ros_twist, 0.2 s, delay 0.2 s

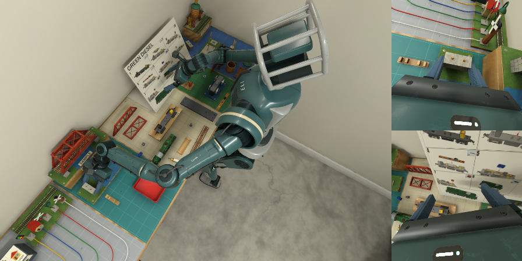R 462 68 183, 61 25 -75, 37 -93 0, 110. L 489 668 39, 0 76 -65, 100 0 1, 55. Base. Camera 90 640 1057, 12 -41 -90, -86 -49 11

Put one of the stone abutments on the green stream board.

right_twist: {linear: {x: 0.000, y: 0.000, z: 0.000}, angular: {x: 0.00, y: 0.00, z: 0.00}}
right_gripper: {position: 0.110}
left_twist: {linear: {x: 0.000, y: 0.001, z: -0.017}, angular: {x: 0.00, y: 0.00, z: 0.00}}
left_gripper: {position: 0.047}
cmd_vel: {linear: {x: 0.000, y: 0.000}, angular: {z: 0.00}}
